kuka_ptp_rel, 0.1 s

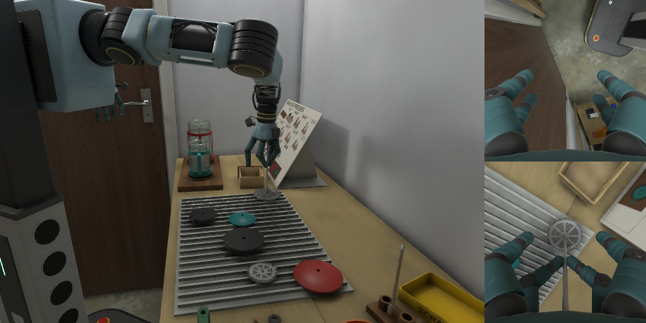R joints 54 83 -76 101 -95 66 -138, 408 -423 888, 3 7 -100, 91 -41 0, 78, tips 19 -47 131, 19 47 131, -19 8 129, -19 -8 130. L joints 83 62 -88 126 -95 89 -101, 383 203 999, 0 0 -100, -97 -26 0, 80, tips 19 48 131, 19 -48 131, -19 -48 131, -19 48 131. Torso joints 760. Base. Camera -470 -758 1201, 86 40 -32, 42 -91 -1

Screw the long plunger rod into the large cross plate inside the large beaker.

R: PTP_REL {A1 -0.35, A2 0.07, A3 0.35, A4 -0.11, A5 -0.47, A6 -0.41, A7 9.26}
R: GRIP(78.4)
L: GRIP(80.4)
